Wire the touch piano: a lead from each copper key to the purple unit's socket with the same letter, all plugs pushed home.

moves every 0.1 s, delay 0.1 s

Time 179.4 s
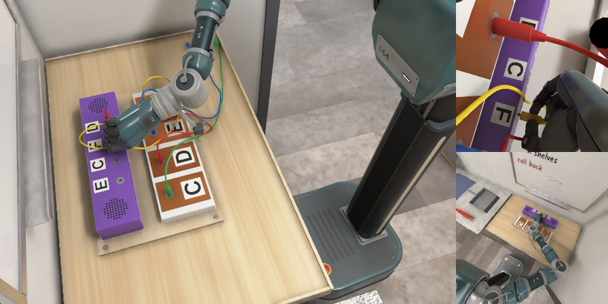C555 R429686396415545525468493405000t516536606i518557609m507545563r490543556l478541551e499634480

R503513501
R504512501
R504513501
hold
R504512501
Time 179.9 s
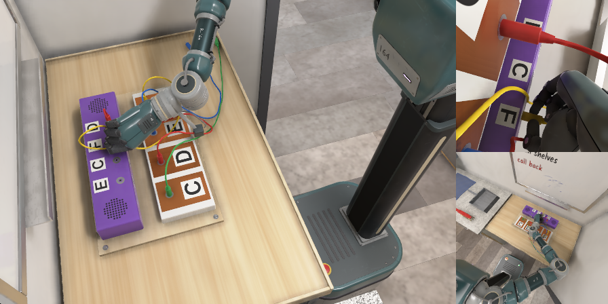C555 R429688396414545525468492405000t515537605i518557609m507545563r490543556l478541551e499634479

hold
R504511501t506524484i506475480
R502506500t505517490i504481486m500500502r500499502l501500501
R501500500t503504498i501496495m500499507r500499504l501498505
R501499500t503494501i500507498m500499507r500497507
Rt503492502i499509499m500500506r500498507l500498507
R502498499t502491502i499509500m500501504
R504496499t500496500i499503500m500500504l500500503
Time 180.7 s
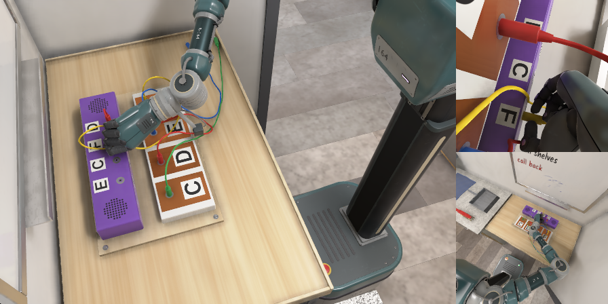C555 R429688396415547525468494405009t518530607i518564607m507544571r490540564l478539558e499633479

R510491497t500500499r500500502
R516484495i500499501r500500501
R519471497504501500500l501500500
R519462502508502499500e497476506
R519460514516503498500e496466504
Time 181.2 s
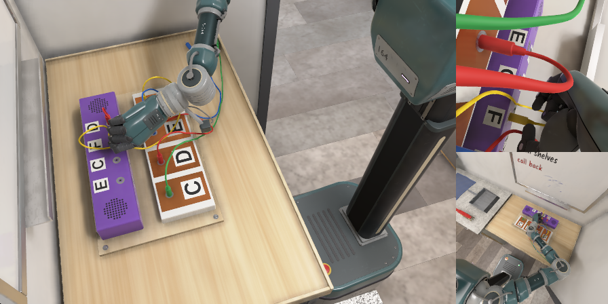C555 R435679395415546528468497405011t518529606i517565608m507544574r490540566l479539560e498628481

R520463524524504496500e497464504
R520468529528504494500
R519474531529504492500
R518480531528504491500
R519484531528503490500
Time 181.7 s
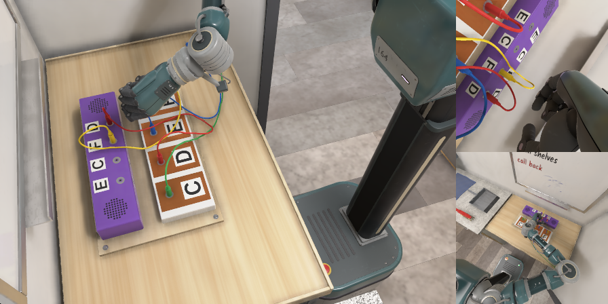C555 R445662410422536551465541416011t518529606i517565608m507544574r490540566l479539560e498611483

R519488531527501488500
R518490531526500486500
R518492531525499484500
R519495531524499482500
R519498531523498481500
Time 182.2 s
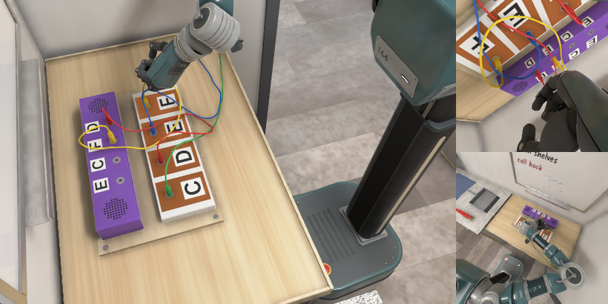C555 R455656427429527565481582445011t518529606i517565608m507544574r490540566l479539560e499604485

R518500532521497480500e505492506
R518502532519496479500e506494508
R518504531518496477500e506497510
R518507531516495476500e507501511
R518509531514495475500e508502513
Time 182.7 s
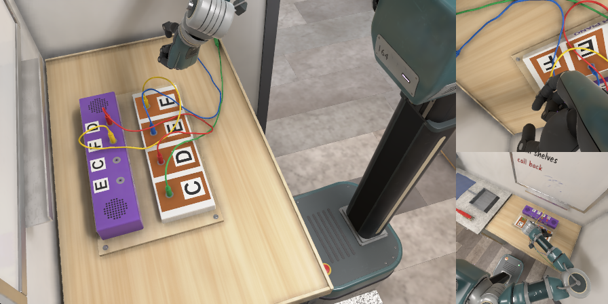C555 R464656444434529569520596479011t518529606i517565608m507544574r490540566l479539560e503601491

R518511532511494474500
R517512531509494474500
R517515531508493473500
R517517530506493473500
R517518530503493473500
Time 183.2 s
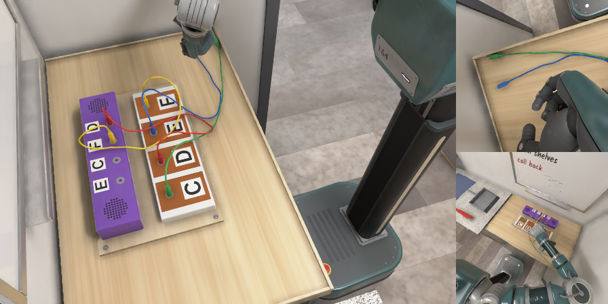C555 R473663459442545568560580499011t518529606i517565608m507544574r490540566l479539560e507603497

R517520530501493472500
R516524530499493472500
R515526530497493473500
R514528528496493474500
R513529526494494476500e508507508
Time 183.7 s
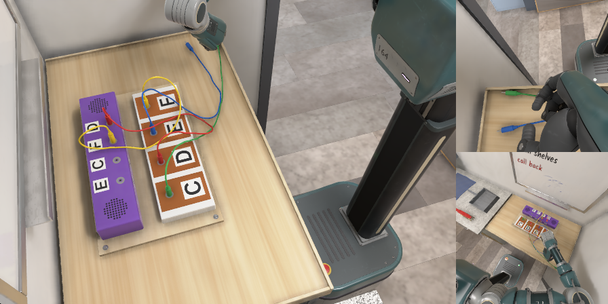C555 R483677477466572561593536510011t518529606i517565608m507544574r490540566l479539560e514610506

R511529523494495479500e505506505
R510528520494495482500e503507503
R508523516495496485500
R507516512496497489500
R504508506497498494500
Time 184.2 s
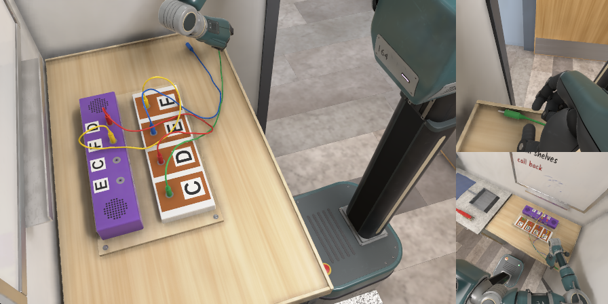C555 R488691488487585552599505516011t518529606i517565608m507544574r490540566l479539560e515613508

hold
R501500499
hold
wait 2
R502503505501499500500
R504508511501497499500
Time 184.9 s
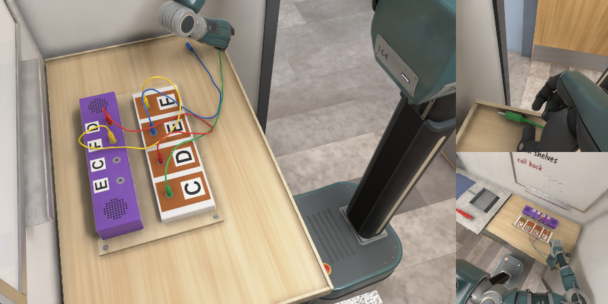C555 R489694489491587549598500518011t518529606i517565608m507544574r490540566l479539560e516613508

R504512515500496499500
R504514515500497499500
R502514511
R500512506501499500500
R500508502
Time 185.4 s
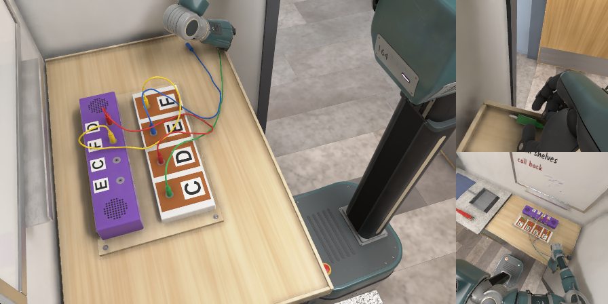C555 R490701496490586549598498522011t518529606i517565608m507544574r490540566l479539560e517616509

R500505499
R496503498
R493501497
R491501497
R490502497
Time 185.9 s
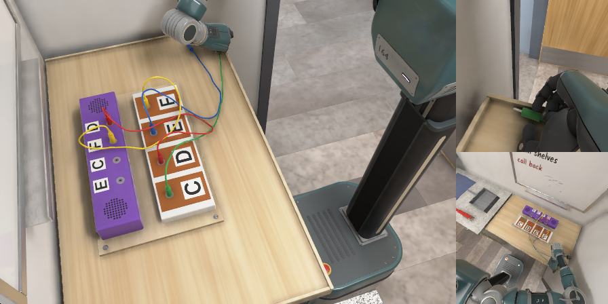C555 R487703496490586550597498523011t518529606i518565608m507544574r490540566l479539560e514616506

R491503497
R492502497t499502500i500497499
R496502498t500504500
R500503500t500504500i500500499
Rt500503500i500502500
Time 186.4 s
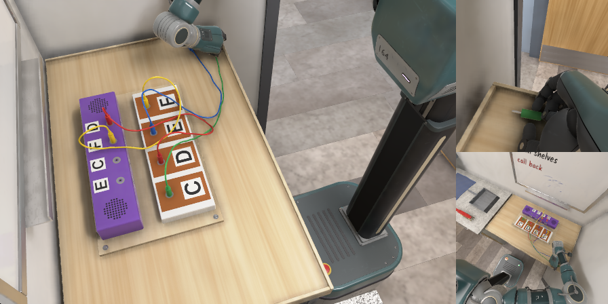C555 R483705495490586550597498523007t518532606i518563607m507544574r490540566l479539560e512617504

R503499500
Rt500501500
Rt500502500
hold
R502498500t500502500
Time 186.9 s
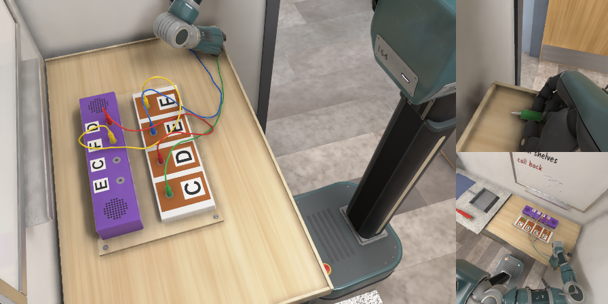C555 R483705495490586550597498523004t518535606i518563607m507544574r490540566l479539560e512617504

R502491500t500502500e500494501
R502483499500501500500
R500476495499504500500
R498474492500508500500t500501500
R496476490500510500500
